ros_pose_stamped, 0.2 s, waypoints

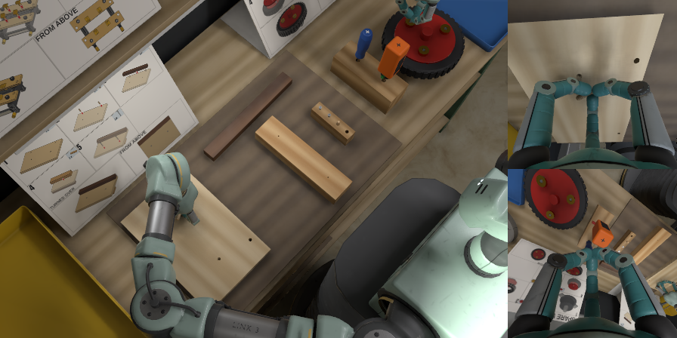R 431 -390 310, 0 0 -100, 0 100 0, 0, tips 0 -8 146, 7 3 147, -7 3 147. L 552 224 41, 0 0 -100, 46 -89 0, 4, tips 0 9 132, 9 -5 132, -9 -5 132. Base. Camera 139 399 1345, 26 -26 -93, -72 -70 0
right_pose: {position: {x: 0.4313, y: -0.3896, z: 0.3105}, orientation: {x: 0.000, y: 1.000, z: -0.001, w: 0.002}}
right_gripper: {position: 0.0000}
right_thumb: {thumb_x: 0.0000, thumb_y: -0.0083, thumb_z: 0.1463}
right_index: {index_x: 0.0065, index_y: 0.0029, index_z: 0.1465}
right_middle: {middle_x: -0.0065, middle_y: 0.0030, middle_z: 0.1468}
left_pose: {position: {x: 0.5516, y: 0.2239, z: 0.0407}, orientation: {x: 0.972, y: 0.235, z: 0.001, w: 0.000}}
left_gripper: {position: 0.0041}
left_thumb: {thumb_x: 0.0000, thumb_y: 0.0089, thumb_z: 0.1318}
left_index: {index_x: 0.0094, index_y: -0.0050, index_z: 0.1321}
left_middle: {middle_x: -0.0093, middle_y: -0.0051, middle_z: 0.1322}
base: {forward: 0.0000, left: 0.0000, turn_left: 0.000}

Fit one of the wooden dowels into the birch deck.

right_pose: {position: {x: 0.4321, y: -0.3799, z: 0.3099}, orientation: {x: -0.035, y: 0.999, z: 0.000, w: 0.001}}
right_gripper: {position: 0.0005}
right_thumb: {thumb_x: 0.0000, thumb_y: -0.0049, thumb_z: 0.1450}
right_index: {index_x: 0.0024, index_y: -0.0009, index_z: 0.1437}
right_middle: {middle_x: -0.0021, middle_y: 0.0003, middle_z: 0.1443}
left_pose: {position: {x: 0.5513, y: 0.2232, z: 0.0494}, orientation: {x: 0.971, y: 0.240, z: 0.001, w: 0.000}}
left_gripper: {position: 0.0000}
left_thumb: {thumb_x: 0.0000, thumb_y: 0.0075, thumb_z: 0.1305}
left_index: {index_x: 0.0052, index_y: -0.0030, index_z: 0.1294}
left_middle: {middle_x: -0.0044, middle_y: -0.0039, middle_z: 0.1292}
base: {forward: 0.0000, left: -0.0001, turn_left: 0.000}
